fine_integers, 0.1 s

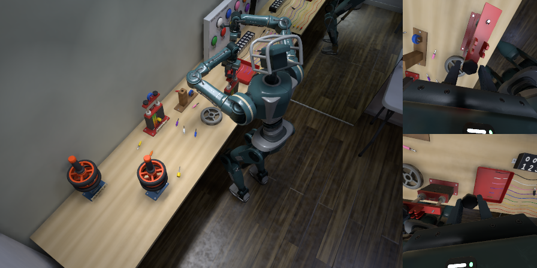R 495 -188 332, 0 1 -100, 62 -79 -1, 33. L 342 -11 284, 1 -1 -100, -92 -39 -1, 41. Base. Camera -563 1029 1521, 44 -38 -81, -67 -74 -1
49501,-18840,33238,-29562,-10225,-40,3311,34179,-1082,28432,-26191,17324,-176,4132,0,0,0

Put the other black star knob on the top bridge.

49503,-18834,33255,-29563,-10226,-39,85,34188,-1082,28334,-26988,16045,-174,4132,-6,18,0
